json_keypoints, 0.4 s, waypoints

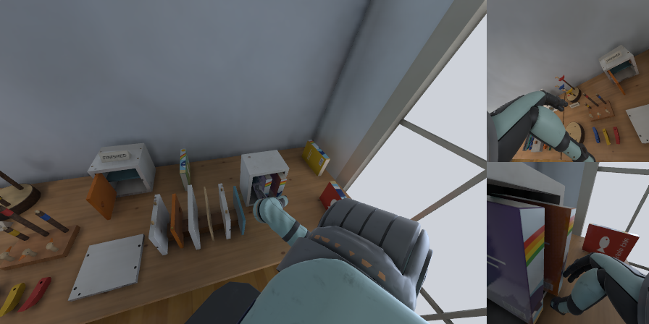R 261 -464 837, 50 -28 -82, -50 -87 -1, 38, tips 13 14 104, 18 65 106, 4 65 105. L 484 284 1242, 0 0 -100, -100 0 0, 81, tips 13 10 103, 18 -89 104, 3 -90 105. Base. Head -45 40. Camera 89 -60 1431, 50 -54 -68, -70 -71 5
{"right": {"points": [200.9, -429.7, 935.6, 275.3, -438.5, 837.5, 246.2, -488.8, 837.2], "thumb": [12.7, 13.9, 104.2], "index": [17.7, 64.6, 105.6], "middle": [3.6, 64.6, 105.0]}, "left": {"points": [484.0, 284.3, 1361.5, 433.5, 284.0, 1241.6, 534.1, 284.1, 1241.4], "thumb": [12.7, 10.3, 103.3], "index": [17.8, -89.0, 104.3], "middle": [3.5, -89.5, 105.3]}, "base": [0.0, 0.0, 0.000], "head": [-0.785, 0.692]}

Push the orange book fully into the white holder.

{"right": {"points": [212.0, -441.2, 935.6, 286.5, -449.9, 837.5, 257.6, -500.1, 837.1], "thumb": [12.6, 14.2, 104.2], "index": [18.1, 64.1, 105.3], "middle": [3.7, 64.6, 104.8]}, "left": {"points": [483.5, 283.8, 1361.7, 433.1, 283.6, 1241.8, 533.7, 283.7, 1241.7]}}
